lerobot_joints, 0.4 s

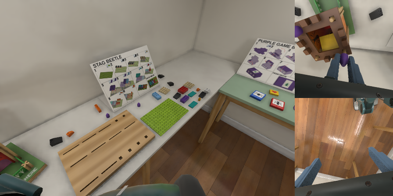R joints 38 111 -33 133 -73 84 -150, 271 -388 281, 1 1 -100, 0 100 1, 110. L joints 86 132 -85 96 89 -78 17, 124 705 249, 16 20 -97, -79 62 0, 19. Torso joints 407. Base. Camera 110 23 583, 72 20 -66, 27 -96 0
{"right_j1.pos": 38.4, "right_j2.pos": 111.2, "right_j3.pos": -32.5, "right_j4.pos": 133.2, "right_j5.pos": -72.7, "right_j6.pos": 83.7, "right_j7.pos": -150.1, "right_grip.pos": 100, "left_j1.pos": 86.1, "left_j2.pos": 132.0, "left_j3.pos": -84.7, "left_j4.pos": 96.4, "left_j5.pos": 88.6, "left_j6.pos": -77.8, "left_j7.pos": 16.9, "left_grip.pos": 17, "t1.pos": 407.5, "forward.pos": 0.0, "left.pos": 0.0, "turn_left.pos": 0.0}

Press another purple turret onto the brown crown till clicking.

{"right_j1.pos": 38.4, "right_j2.pos": 111.2, "right_j3.pos": -32.5, "right_j4.pos": 133.2, "right_j5.pos": -72.7, "right_j6.pos": 83.7, "right_j7.pos": -150.1, "right_grip.pos": 100, "left_j1.pos": 86.6, "left_j2.pos": 131.9, "left_j3.pos": -87.2, "left_j4.pos": 96.6, "left_j5.pos": 87.9, "left_j6.pos": -75.7, "left_j7.pos": 17.2, "left_grip.pos": 0, "t1.pos": 407.5, "forward.pos": 0.0, "left.pos": 0.0, "turn_left.pos": 0.0}
